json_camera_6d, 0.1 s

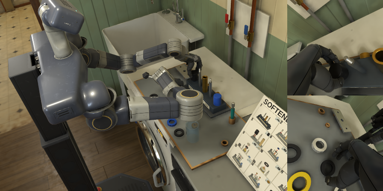R 150 -3 1444, 15 75 64, 47 -62 63, 51, tips 15 14 125, 24 80 125, 6 80 125, -10 40 66, -21 39 59. L 262 -117 1459, 14 76 64, -72 52 -45, 35, tips 16 -21 124, 24 -70 125, 6 -71 126, -10 -40 66, -22 -39 59. Base. Camera 1839, -15 -75 -64
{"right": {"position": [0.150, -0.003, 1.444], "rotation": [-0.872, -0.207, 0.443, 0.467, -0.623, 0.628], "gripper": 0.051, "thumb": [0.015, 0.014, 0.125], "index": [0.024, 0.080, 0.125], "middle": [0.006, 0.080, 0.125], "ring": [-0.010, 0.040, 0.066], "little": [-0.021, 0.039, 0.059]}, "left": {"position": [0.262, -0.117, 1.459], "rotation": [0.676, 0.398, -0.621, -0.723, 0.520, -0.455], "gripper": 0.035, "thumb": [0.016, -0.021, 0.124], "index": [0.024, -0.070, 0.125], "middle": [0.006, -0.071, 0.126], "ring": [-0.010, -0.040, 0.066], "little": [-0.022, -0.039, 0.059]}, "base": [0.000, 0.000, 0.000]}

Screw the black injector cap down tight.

{"right": {"position": [0.149, -0.004, 1.444], "rotation": [-0.872, -0.206, 0.444, 0.467, -0.623, 0.628], "gripper": 0.051, "thumb": [0.015, 0.013, 0.124], "index": [0.023, 0.080, 0.125], "middle": [0.006, 0.081, 0.125], "ring": [-0.010, 0.040, 0.066], "little": [-0.022, 0.040, 0.059]}, "left": {"position": [0.260, -0.116, 1.459], "rotation": [0.257, 0.596, -0.761, -0.956, 0.272, -0.110], "gripper": 0.019, "thumb": [0.015, -0.034, 0.122], "index": [0.023, -0.065, 0.125], "middle": [0.006, -0.066, 0.124], "ring": [-0.010, -0.040, 0.063], "little": [-0.020, -0.039, 0.057]}, "base": [0.000, 0.000, 0.000]}
